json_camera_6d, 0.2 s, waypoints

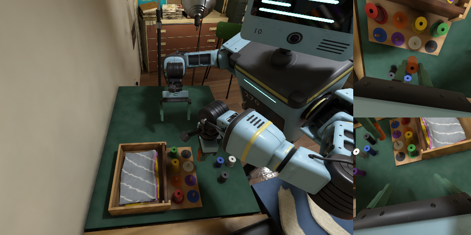R -5 1 767, 1 98 19, -99 3 -11, 110. L 96 139 640, -6 71 71, -9 -71 70, 28. Base. Camera 643, 6 -71 -70
{"right": {"position": [-0.005, 0.001, 0.767], "rotation": [0.114, 0.187, -0.976, -0.993, 0.033, -0.110], "gripper": 0.110}, "left": {"position": [0.096, 0.139, 0.640], "rotation": [-0.994, 0.023, -0.105, -0.090, -0.708, 0.700], "gripper": 0.028}, "base": [0.000, 0.000, 0.000]}

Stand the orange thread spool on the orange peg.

{"right": {"position": [-0.006, 0.001, 0.767], "rotation": [0.113, 0.192, -0.975, -0.994, 0.036, -0.108], "gripper": 0.110}, "left": {"position": [0.070, 0.152, 0.625], "rotation": [-0.995, 0.010, -0.102, -0.079, -0.709, 0.701], "gripper": 0.000}, "base": [0.000, -0.001, -0.001]}
